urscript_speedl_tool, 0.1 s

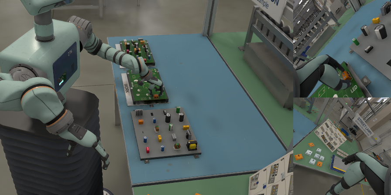R -123 618 562, 0 100 0, 96 0 -27, 81, tips 13 -10 103, 18 89 104, 3 90 105. L 90 1001 1363, 0 100 0, -98 0 -18, 17, tips 12 -19 105, 13 -60 105, 6 -37 60. Base. Camera 1040, 2 60 80, 100 -4 0

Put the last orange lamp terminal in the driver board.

speedl(in_tool([0.000, 0.000, 0.000, 0.00, 0.00, 0.00]), a=5) # right
rq_move(0) # right
set_thumb([0.000, 0.000, 0.000]) # right
set_index([0.000, 0.000, 0.000]) # right
set_middle([0.000, 0.000, 0.000]) # right
speedl(in_tool([0.056, 0.035, -0.067, 0.00, 0.00, 0.00]), a=5) # left
rq_move(201) # left
set_thumb([0.000, 0.000, 0.000]) # left
set_index([0.000, 0.000, 0.000]) # left
set_middle([0.000, 0.000, 0.000]) # left
set_base([0.000, 0.000, 0.00])
